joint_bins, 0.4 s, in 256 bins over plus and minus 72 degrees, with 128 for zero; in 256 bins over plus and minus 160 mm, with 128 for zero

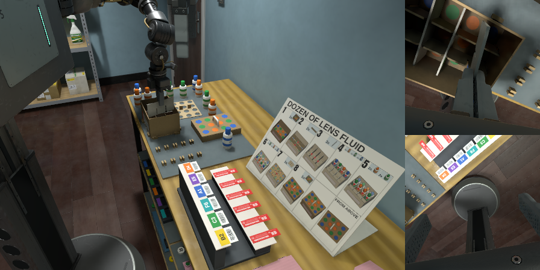R joints 151 -3 -146 91 -28 59 -173, 521 -82 562, 0 0 -100, 0 -100 0, 110. L joints 84 67 -118 126 -63 -20 5, 332 407 152, 0 0 -100, 65 -76 0, 2. Torso joints 888. Base. Camera 599 -632 730, -7 81 -58, 100 9 1

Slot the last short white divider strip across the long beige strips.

128 128 128 128 128 128 128 255 120 125 127 121 136 124 101 0 128 128 128 128
